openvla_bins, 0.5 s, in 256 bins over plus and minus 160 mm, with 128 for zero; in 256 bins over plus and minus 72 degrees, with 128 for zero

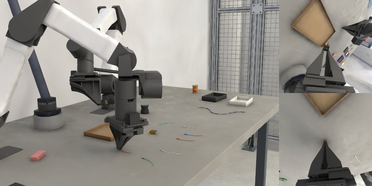R -58 147 918, 1 98 19, 86 -10 50, 1. L -133 28 1081, 7 90 -44, 7 -44 -89, 10. Camera 340, -2 -98 -20

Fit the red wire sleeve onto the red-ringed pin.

130 90 147 142 110 122 0 128 128 128 128 128 128 0
